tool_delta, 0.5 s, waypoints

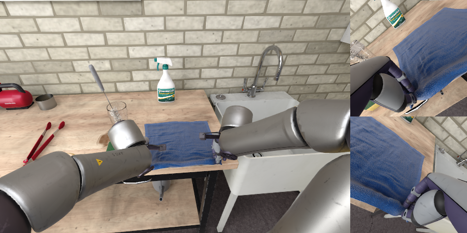R 161 523 451, 2 98 -18, 7 18 98, 1, tips 15 43 137, 23 60 138, 6 61 138, -12 54 134. L -113 522 431, 0 100 -6, 8 -6 -100, 0, tips 17 -41 137, 23 -59 138, 5 -57 138, -12 -53 134. Camera 560, 0 58 81, 100 0 0

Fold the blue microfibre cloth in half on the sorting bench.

R497470510514499500499t504529487i498484493m500490495r500500500 L500530506495500500499t503471488i499516493m500509496r499500500
